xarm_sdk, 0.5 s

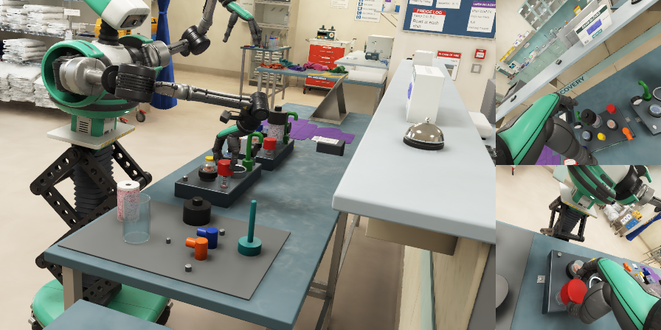R 509 -186 123, -1 -1 -100, -80 60 0, 40, tips 15 19 124, 24 74 125, 6 74 125, -10 43 56, -22 42 51. L 427 252 447, 0 0 -100, -100 0 0, 96, tips 15 12 123, 21 -106 124, 4 -106 125, -13 -107 122, -28 -104 102. Base. Camera 818 -1459 575, -18 93 -33, 97 21 8
right.set_servo_cartesian([509.3, -186.0, 123.2, 180.0, -0.9, -127.1])
right.set_gripper_position(357)
right.move_thumb(15.2, 18.9, 124.1)
right.move_index(23.8, 74.3, 125.4)
right.move_middle(6.2, 74.4, 125.2)
right.move_ring(-9.8, 43.0, 55.6)
right.move_little(-22.0, 41.8, 50.6)
left.set_servo_cartesian([426.5, 252.4, 446.7, -180.0, 0.3, -89.9])
left.set_gripper_position(850)
left.move_thumb(15.1, 12.0, 123.1)
left.move_index(21.1, -105.7, 124.2)
left.move_middle(4.0, -106.2, 125.3)
left.move_ring(-12.5, -106.9, 121.5)
left.move_little(-28.1, -104.4, 102.2)
base.move(0.0, 0.0, 0.0)

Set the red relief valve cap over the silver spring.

right.set_servo_cartesian([509.3, -185.7, 110.7, 180.0, -0.9, -148.4])
right.set_gripper_position(223)
right.move_thumb(16.2, 38.9, 119.3)
right.move_index(22.6, 63.2, 123.4)
right.move_middle(6.0, 64.2, 122.3)
right.move_ring(-10.0, 42.6, 56.1)
right.move_little(-21.7, 42.0, 50.3)
left.set_servo_cartesian([426.3, 252.3, 446.8, -180.0, 0.3, -89.9])
